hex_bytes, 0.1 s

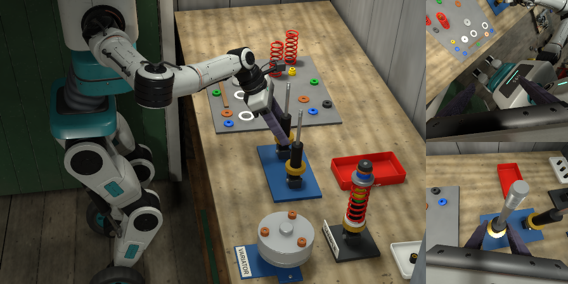R 191 1035 1342, 50 87 -7, -15 0 -99, 53. L -125 657 1784, -22 91 -36, -36 -42 -83, 128. Base. Camera 1124, 0 62 78, 100 1 0

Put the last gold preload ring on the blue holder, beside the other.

7F67FC80D800800800A9E800800800800800800000800800800
